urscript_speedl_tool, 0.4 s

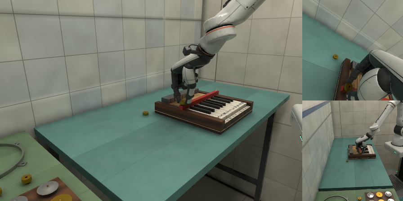R 119 258 793, 0 100 3, -52 -3 85, 8, tips 14 43 177, 28 81 179, 9 64 98, -14 60 88, -31 57 80. Base. Camera 350, 0 31 95, 100 1 0

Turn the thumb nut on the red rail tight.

speedl(in_tool([0.000, 0.000, 0.000, 0.00, 0.00, 0.00]), a=5)
rq_move(240)
set_thumb([-0.007, -0.046, 0.010])
set_index([-0.010, 0.048, 0.015])
set_middle([0.000, 0.000, 0.000])
set_ring([0.000, 0.000, 0.000])
set_little([0.000, 0.000, 0.000])
set_base([0.000, 0.000, 0.000])
